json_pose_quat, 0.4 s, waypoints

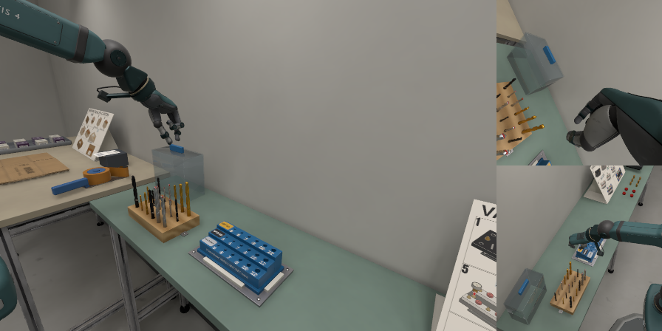R 524 -133 306, 7 -26 -96, 100 3 7, 8, tips 15 30 124, 16 63 125, 6 44 74. Base. Camera 15 -613 460, 85 40 -33, 44 -90 2
{"arm": {"position": [0.524, -0.133, 0.306], "rotation": [0.118, 0.693, 0.708, -0.069], "gripper": 0.008, "thumb": [0.015, 0.030, 0.124], "index": [0.016, 0.063, 0.125], "middle": [0.006, 0.044, 0.074]}, "base": [0.000, 0.000, 0.000]}

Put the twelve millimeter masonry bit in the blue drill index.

{"arm": {"position": [0.489, -0.082, 0.214], "rotation": [0.123, 0.662, 0.736, -0.062], "index": [0.015, 0.064, 0.125]}}
